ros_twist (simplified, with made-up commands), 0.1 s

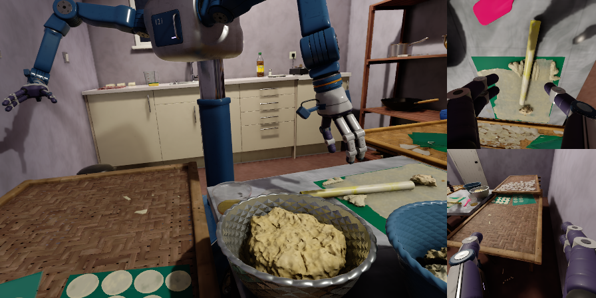R 598 -317 248, 50 79 -37, 84 -54 -3, 126, tips 0 -75 146, 12 74 147, -12 74 147. L 360 715 124, -9 24 -97, -74 -67 -10, 75, tips 0 47 146, 12 -45 147, -12 -45 147. Camera 989 829 321, -78 -56 -29, -57 82 -6

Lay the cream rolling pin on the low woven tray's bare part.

right_twist: {linear: {x: 0.000, y: 0.000, z: 0.000}, angular: {x: 0.00, y: 0.00, z: 0.00}}
right_gripper: {position: 0.126}
right_thumb: {thumb_x: 0.000, thumb_y: 0.000, thumb_z: 0.000}
right_index: {index_x: 0.000, index_y: 0.000, index_z: 0.000}
right_middle: {middle_x: 0.000, middle_y: 0.000, middle_z: 0.000}
left_twist: {linear: {x: -0.095, y: 0.062, z: -0.045}, angular: {x: 0.27, y: 0.20, z: -0.09}}
left_gripper: {position: 0.076}
left_thumb: {thumb_x: 0.000, thumb_y: 0.000, thumb_z: 0.000}
left_index: {index_x: 0.000, index_y: 0.000, index_z: 0.000}
left_middle: {middle_x: 0.000, middle_y: 0.000, middle_z: 0.000}
